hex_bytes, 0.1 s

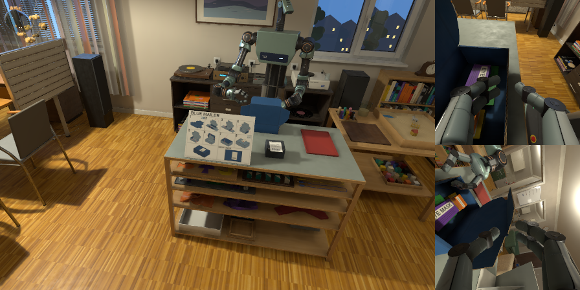R 229 711 1751, 89 8 -45, -4 -96 -26, 26, tips 0 -22 145, 12 21 146, -12 21 146. L 428 851 1829, -82 56 14, 17 0 99, 24, tips 0 21 146, 12 -20 146, -12 -20 146. Base. Camera 1754, 2 54 84, 100 -3 0

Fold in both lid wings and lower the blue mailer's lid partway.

7C78007E986B7BE8F3D4380083A7E78007DB7F28007D87F27E77997388247EF803D3880080D80D80080E801800800800800800800
